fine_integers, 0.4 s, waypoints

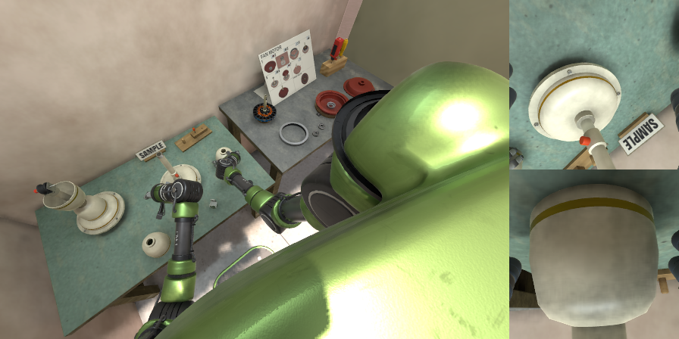R 641 -268 40, 67 -3 -74, 5 100 0, 122, tips 0 -70 146, 12 69 147, -12 69 147. L 513 78 209, 31 21 -93, 64 67 37, 126, tips 0 73 146, 12 -72 147, -12 -72 147. Base. Camera 86 -41 951, 38 -30 -87, -61 -79 0
64102,-26766,3978,595,24071,-248,12194,0,-6996,14550,1151,6874,14681,-1152,6940,14694,51288,7807,20866,10936,26765,4642,12610,0,7337,14566,1151,-7181,14682,-1152,-7204,14651,0,0,0

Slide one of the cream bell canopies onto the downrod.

65087,-26826,2892,603,24087,-242,10767,0,-6187,14549,1152,6132,14678,-1151,6376,14690,51299,7716,20877,10852,26784,4662,12610,0,7330,14571,1152,-7171,14690,-1152,-7160,14712,65,-8,0
